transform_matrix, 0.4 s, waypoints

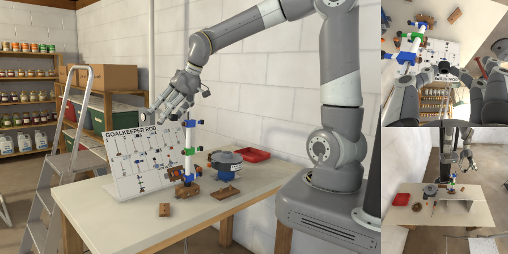R 602 60 371, 43 3 -90, 4 100 5, 22, tips 0 -25 175, 30 95 176, 0 21 177, -30 102 174. Base. Camera -67 818 546, 60 -77 -22, -78 -62 2
matrix: -0.903 0.040 0.427 0.602 0.059 0.998 0.031 0.060 -0.425 0.053 -0.903 0.371; gripper: 0.022; thumb: 0.000 -0.025 0.175; index: 0.030 0.095 0.176; middle: 0.000 0.021 0.177; ring: -0.030 0.102 0.174
base: 0.000 0.000 0.000

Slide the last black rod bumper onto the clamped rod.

matrix: -0.904 0.045 0.426 0.606 0.063 0.998 0.028 -0.013 -0.424 0.052 -0.904 0.421; gripper: 0.008; thumb: 0.000 -0.004 0.167; middle: 0.000 -0.009 0.163; ring: -0.030 0.108 0.170
